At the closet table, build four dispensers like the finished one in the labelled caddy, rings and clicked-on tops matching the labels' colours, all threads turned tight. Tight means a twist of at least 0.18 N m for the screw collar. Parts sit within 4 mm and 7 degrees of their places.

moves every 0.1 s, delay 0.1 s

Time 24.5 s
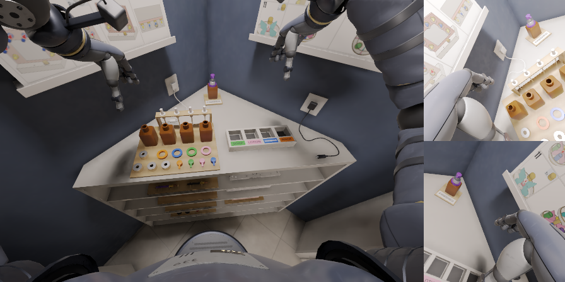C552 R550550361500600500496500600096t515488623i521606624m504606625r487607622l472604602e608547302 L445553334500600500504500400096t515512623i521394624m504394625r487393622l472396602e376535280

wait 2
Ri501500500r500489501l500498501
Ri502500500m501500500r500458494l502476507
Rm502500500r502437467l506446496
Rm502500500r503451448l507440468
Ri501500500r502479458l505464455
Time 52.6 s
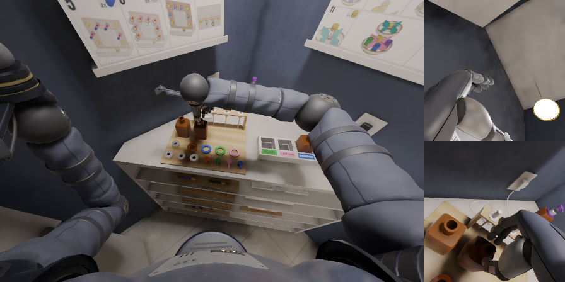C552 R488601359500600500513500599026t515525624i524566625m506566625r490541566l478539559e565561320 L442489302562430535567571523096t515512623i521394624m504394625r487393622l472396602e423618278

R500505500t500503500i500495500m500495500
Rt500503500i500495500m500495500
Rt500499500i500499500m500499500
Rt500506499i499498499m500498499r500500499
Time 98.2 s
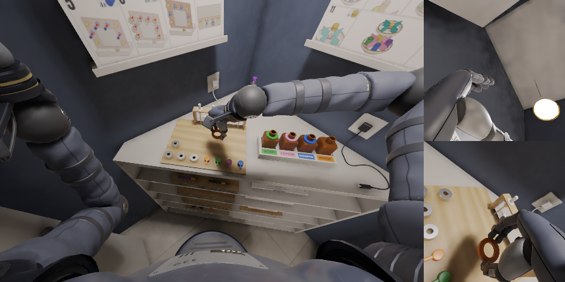C552 R510598340501600502451499587038t515518624i524571625m506572625r490542559l478541553e604538304 L442489302562430535567571523096t515512623i521394624m504394625r487393622l472396602e423618278

R553493497501514498500
R553495497501514498500
R552497497501513499500
R553498497501513499500t501507499e530503462
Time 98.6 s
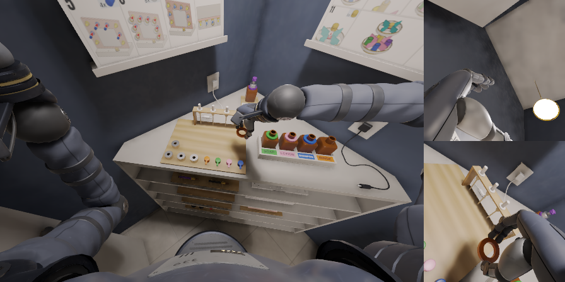C552 R533595339503600504470497595038t515518624i524571625m506572625r490542558l479541552e619540290 L442489302562430535567571523096t515512623i521394624m504394625r487393622l472396602e423618278

R553498497501514498500m500498500
R553498497501514498500t500506500i500497500r500500501l500500501
R553499497501514499500t500507499m500498499
R553499497501514499500t500506499
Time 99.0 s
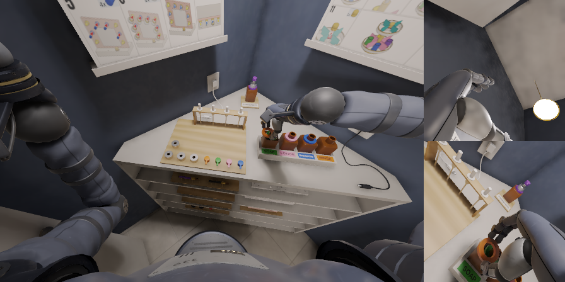C552 R556595337506600505490496599038t515518625i524572626m506572625r490542558l478541553e630543272 L442489302562430535567571523096t515512623i521394624m504394625r487393622l472396602e422618278

R553499497501513499500r500499501
R553499497501513499500i499496499
R553499498501514498500
R553499498501514498500
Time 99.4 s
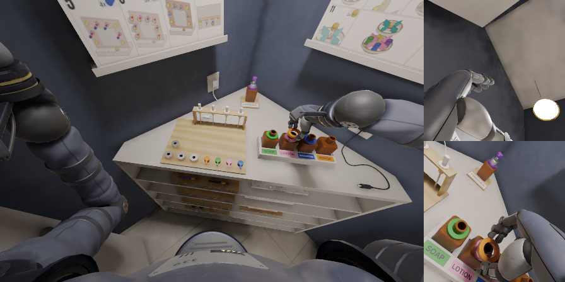C552 R579594336507600505510494599038t515518624i524571626m506572625r490541559l478541553e636548255 L442489302562430535567571523096t515512623i521394624m504394625r487393622l472396602e422618278

R552499497501514499500
R551501497501513499500
R546502498501512499500
R534504499501509499500
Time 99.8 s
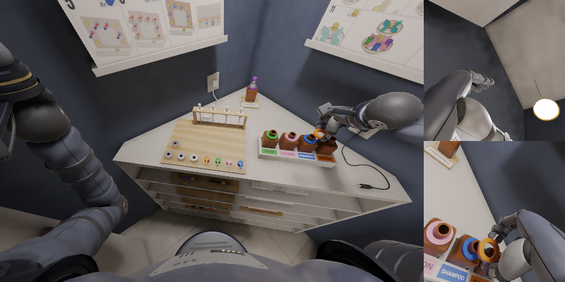C552 R602594335510599505529493595038t514518624i524571625m506572625r490541559l478541553e638552243 L442489302562430535567571523096t515512623i521394624m504394625r487393622l472396602e422618278

R521506499501505499500
R509505499500502499500
hold
hold
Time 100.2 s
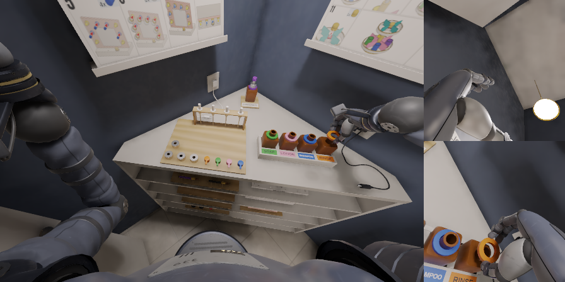C552 R609596334511599505536492593038t514518624i524571625m506572625r490541559l478541553e638552240 L442489302562430535567571523096t515512623i521394624m504394625r487393622l472396602e422618278

hold
hold
R499503500
R499505500501500499500
R501505500
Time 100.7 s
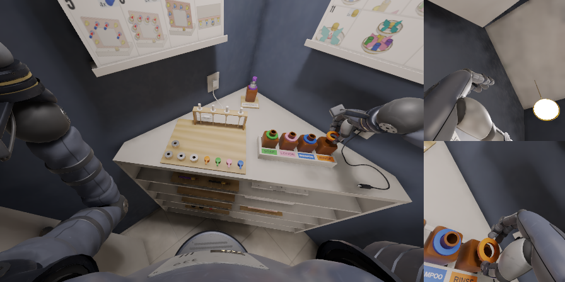C552 R609597335512599505536491593038t514518624i524571625m506572625r490541559l478541553e638552240 L442489302562430535567571523096t515512623i521394624m504394625r487393622l472396602e422618278

R502503501
R502503501
R502503501
R502504500499501502500
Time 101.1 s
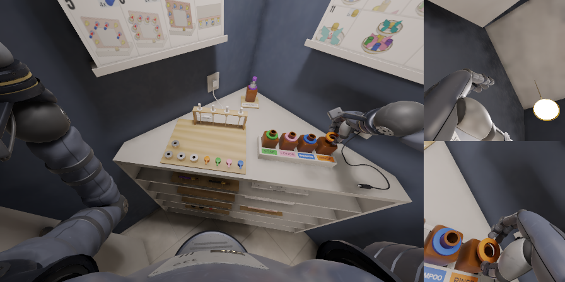C552 R610599335512599505536491593038t514518624i524571625m506572625r490541559l478541553e638552240 L442489302562430535567571523096t515512623i521394624m504394625r487393622l472396602e422618278

R501505500498501504500
R501507501498500507500
R501509501497499509500
R501509500t502506500m500498500l501499501
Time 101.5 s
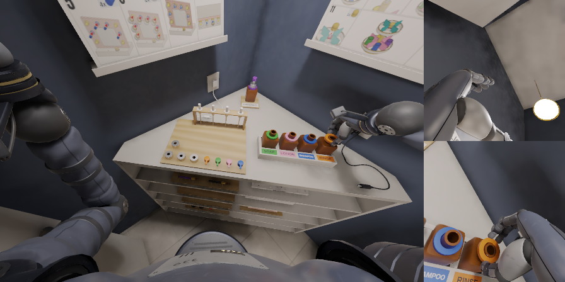C552 R610602335503600502536497593038t514518624i524571625m506572625r490541559l478541553e638553239 L442489302562430535567571523096t515512623i521394624m504394625r487393622l472396602e422618278

R500507499499500502500
hold
R500501500
hold
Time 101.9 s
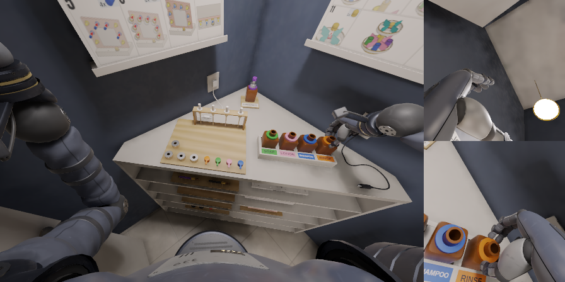C552 R610604335501600501537499593038t516518625i524571625m506572625r490541560l479540554e638553239 L442489302562430535567571523096t515512623i521394624m504394625r487393622l472396602e422618278

hold
Rt500505499i500498500m500499500
R500501500t500502500i500499500
Rt500499500i500501500m500501500
Rt500498500i500502500m500502500
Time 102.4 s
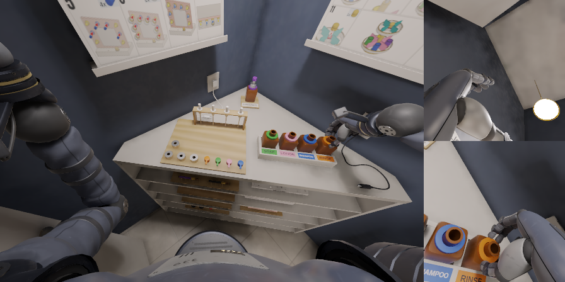C552 R610604335501600501536499593039t515518625i524572626m506572625r490541560l479540554e638553239 L442489302562430535567571523096t515512623i521394624m504394625r487393622l472396602e422618278

Rt500496500i500503500m500504500
Rt500496500i500504500m500504500
Rt500498500
Ri500503500m500503500r500500501l500500501
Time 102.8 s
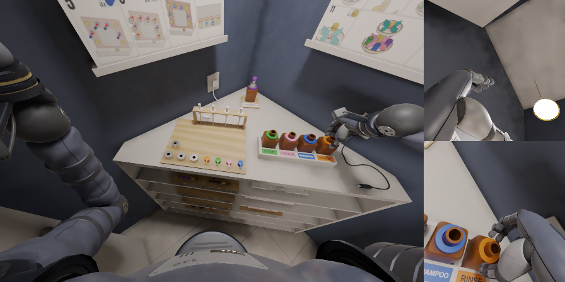C552 R610604335501600501536499593047t515514625i524576626m506576625r490541560l479540554e638553239 L442489302562430535567571523096t515512623i521394624m504394625r487393622l472396602e422618278

R500499500t500501500r500500502l500499502
R499492500t500502500i500501500m500501500r499500503l500499504e499503500
R497484501r499500503
R488477505r500500502
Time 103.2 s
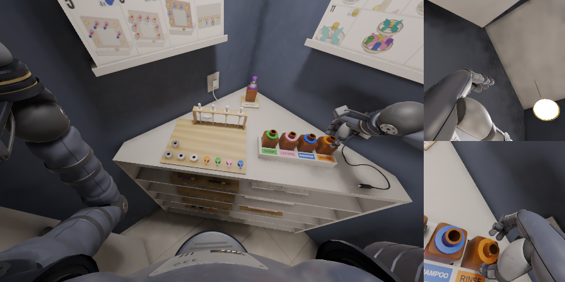C552 R610600335501600501537499593048t515515625i524578626m506578625r490541563l479539558e638553239 L442488302562430535567571523096t515512623i521394624m504394625r487393622l472396602e422617279

R477473511t500505500i500495500m500496500r500499503l500500502
R465477517500499500500t500513500i500487500m500488500
R457484520499498500500m500488500e493484543
R453489522t500505499i499497499m500498499l501500500e490479548
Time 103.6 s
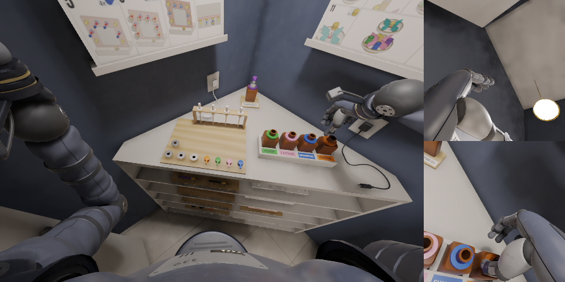C552 R596591341501600500535499594027t515526625i524567626m506568625r490540566l478539560e637548253 L442489302562430535567571523096t515512623i521394624m504394625r487393622l472396602e422617278

R453493522500498500500t500502500i500498500m500498500
R452496521t500503499i500497500m500498500
R452498522500498501500t500507498i500494499m500495499r500500498l500500498
R452499522t500501500i500499500m501500500r500500501l500500501
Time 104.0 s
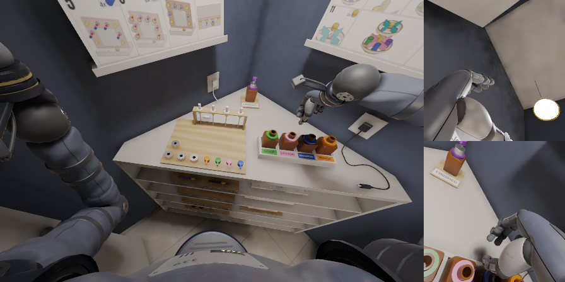C552 R576589351501600500533500594019t516530624i524564625m506565625r490540565l479539559e629541274 L442489302562430535567571523096t515512623i521394624m504394625r487393622l472396602e422618278

R452499522i500502500m500500501r500500501l500500501e472485544
R452499522500498500500
R452498522
R452499522500498500500
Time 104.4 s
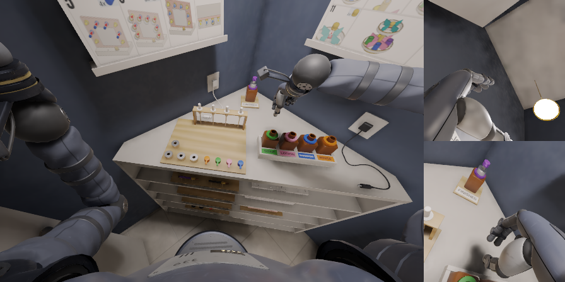C552 R555589360500600500531500595022t515529624i524565625m506565626r490540566l479539560e616536293 L442489302562430535567571523096t515512623i521394624m504394625r487393622l472396602e422617278

R453499522
R454500521501498501500
R458502518
R470504513
